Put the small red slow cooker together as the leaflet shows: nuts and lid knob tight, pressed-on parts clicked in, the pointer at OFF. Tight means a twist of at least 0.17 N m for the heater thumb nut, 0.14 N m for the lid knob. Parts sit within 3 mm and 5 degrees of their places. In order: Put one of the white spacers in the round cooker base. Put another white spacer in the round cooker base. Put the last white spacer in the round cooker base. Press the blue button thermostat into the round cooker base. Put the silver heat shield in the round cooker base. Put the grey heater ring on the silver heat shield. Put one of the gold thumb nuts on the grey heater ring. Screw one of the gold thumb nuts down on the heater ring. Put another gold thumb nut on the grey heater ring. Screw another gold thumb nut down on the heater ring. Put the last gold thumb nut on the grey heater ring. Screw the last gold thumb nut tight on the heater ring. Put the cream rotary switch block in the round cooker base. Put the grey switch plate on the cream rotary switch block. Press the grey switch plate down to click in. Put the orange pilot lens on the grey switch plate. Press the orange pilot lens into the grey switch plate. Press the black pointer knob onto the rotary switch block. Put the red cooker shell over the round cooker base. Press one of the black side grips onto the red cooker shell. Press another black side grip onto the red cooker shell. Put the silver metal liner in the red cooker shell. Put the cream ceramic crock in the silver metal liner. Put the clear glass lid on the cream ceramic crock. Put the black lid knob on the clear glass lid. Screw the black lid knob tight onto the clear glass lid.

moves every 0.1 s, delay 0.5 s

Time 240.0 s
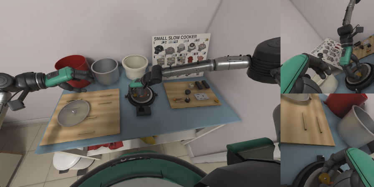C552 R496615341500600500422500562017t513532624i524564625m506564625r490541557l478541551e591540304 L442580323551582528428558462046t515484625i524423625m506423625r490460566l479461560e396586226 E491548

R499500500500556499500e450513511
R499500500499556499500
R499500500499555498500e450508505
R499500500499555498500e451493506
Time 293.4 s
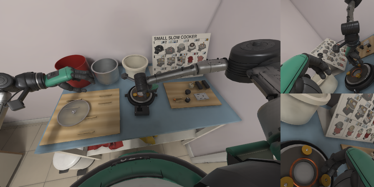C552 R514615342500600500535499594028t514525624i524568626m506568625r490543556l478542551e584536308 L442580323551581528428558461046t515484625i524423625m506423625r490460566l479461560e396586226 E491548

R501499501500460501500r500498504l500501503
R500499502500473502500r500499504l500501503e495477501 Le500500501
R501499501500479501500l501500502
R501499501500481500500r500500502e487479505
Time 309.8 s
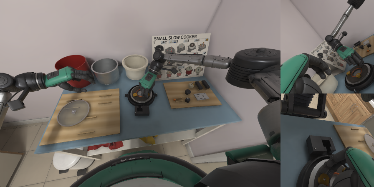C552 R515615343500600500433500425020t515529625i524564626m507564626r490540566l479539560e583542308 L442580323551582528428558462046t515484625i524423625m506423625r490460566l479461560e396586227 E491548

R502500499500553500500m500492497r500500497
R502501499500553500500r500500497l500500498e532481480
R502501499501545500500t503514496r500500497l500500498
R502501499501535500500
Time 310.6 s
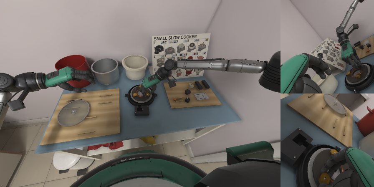C552 R515615343501600500401501511016t514532624i524563625m506564625r490540559l479540553e601535298 L442580323551581528428558462046t515484625i524423625m506423625r490460566l479461560e396586227 E491548

R502501499501530500500
R502501499501535499500
R501501499500543499500t503514496r500501499
R501501499501549499500e482514514
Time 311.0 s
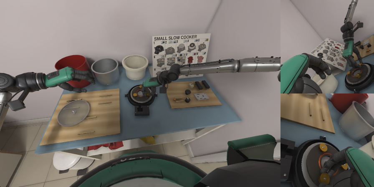C552 R515615342500600500414500552016t514532624i524563625m506564625r491541557l479541552e604532296 L442580323551581528428558461046t515484625i524423625m506423625r490460566l479461560e396586226 E491548

R501501500501553499500
R501501500501555499500e462515524
R501500500500555499500
R500500500500555499500e455517520
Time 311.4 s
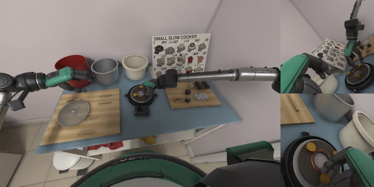C552 R515615342499600499452500588016t515532624i524564626m506564625r490542556l478542551e604539295 L442580323551582528428558462046t515484625i524423625m506423625r490460566l479461560e396586226 E491548

R500500500500555499500
R500500500500555499500e456513512
R500500500500555499500e457496513
R500500500500546499500e466487511
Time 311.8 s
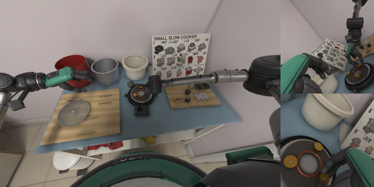C552 R515615342499600500529500596017t516531624i524564626m506563625r490542556l478542551e590546304 L442580323551582528428558461046t515484625i524423625m506423625r490460566l479461560e396586227 E491548

R500499500500525499500t500516495m500494498r500501500
R501499500
hold
hold
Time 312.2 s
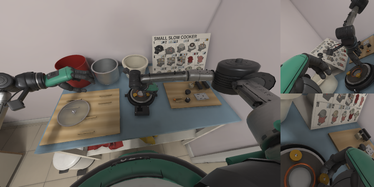C552 R514615342499600501590500543017t516531625i524563625m506562625r490542556l478542551e571550310 L442580323551582528428558462046t515484625i524423625m506423625r490460566l479461560e396586227 E491548

R499499500t501510497i499495498m500496498e499495501
R498499500500499500500t500502500i500499500m500499500e497492502
R498499500500497500500t500499500i500501500m500501500e498491502
R499499500500493500500t500498500i500501500m500501500e502491501
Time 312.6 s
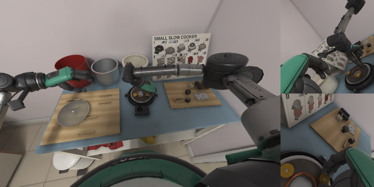C552 R514615342500600501597500522017t515531625i524563625m506562625r490543556l478542551e567548311 L442580323551582528428558461046t515484625i524423625m506423625r490460566l479461560e396586226 E491548

R500499500500475500500t500498500i500501500m500502500
R500500500500455500500t500497500i500502500e525482498
R501500499500446500500t500495500i500505500m500504500r500498502l500499502
R502499499500445500500t500496500i499503500m500504499r500498504l500499503
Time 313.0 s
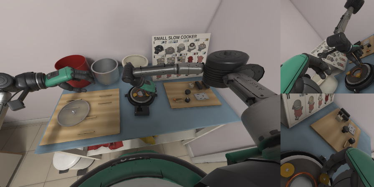C552 R514615342500600501597500524019t515530625i524564626m506564626r490543556l478542551e566545312 L442580323551582528428558462046t515484625i524423625m506423625r490460566l479461560e396586226 E491548

R502499499500445501500r500497504l501497504
R502500499500445501500m500501500r500499506l501499505
R501500500500445500500m500499501e543486478
R501500500500445500500l500500503
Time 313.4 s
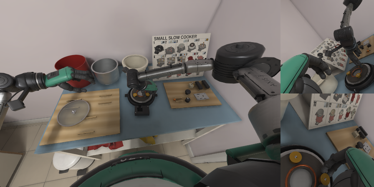C552 R514615342500600501569499572025t515527625i524567626m506567626r490543557l478541551e575538311 L442580323551581528428558461046t515484625i524423625m506423625r490460566l479461560e396586226 E491548

R501500500499446500500m500499500r500500502
R502500500499449501500r500500502l500500502e517483486
R502500501499460501500
R501499502500473501500l500500501
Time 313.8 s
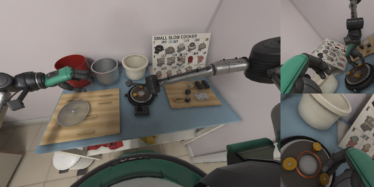C552 R514615342500600501494499600030t515524625i523569626m506570625r490540563l479539557e593533303 L442580323551582528428558462046t515484625i524423625m506423625r490460566l479461560e396586227 E491548

R500500501499479501500
R501500501499480501500
R501500502500481500500e493490503
R501500501500480500500i501498499
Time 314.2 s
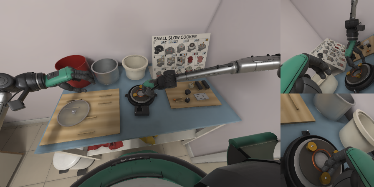C552 R515616342501600500429500570029t515524625i523569626m506569626r490540566l479539559e601526298 L442580323551582528428558462046t515484625i524423625m506423625r490460566l479461560e396586227 E491548

R500500500500476500500e512532496
R500500500500472500500e511540496
R501500500499471500500e503536499
R500499501499467501500e495532503
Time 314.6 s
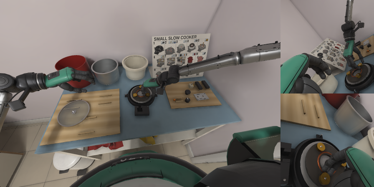C552 R515615343500600501411500546030t515524625i523570626m506569625r490540566l478539559e597519299 L442580323551582528428558461046t515484625i524423625m506423625r490460566l479461560e396586226 E491548

R499499501500457501500
R499500501500448500500
R499499501500444500500
R499500500500452500500e459506520
